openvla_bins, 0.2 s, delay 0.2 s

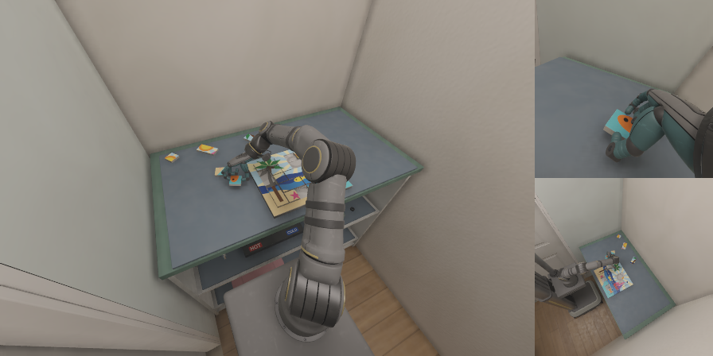R -118 12 724, -12 91 40, -99 -8 -12, 24, tips 14 14 91, 13 64 91, 6 37 56. Base. Camera 584, 0 -67 -74

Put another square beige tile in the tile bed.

170 128 127 128 152 155 28 128 128 128 128 128 128 128 128 128 128 128 128
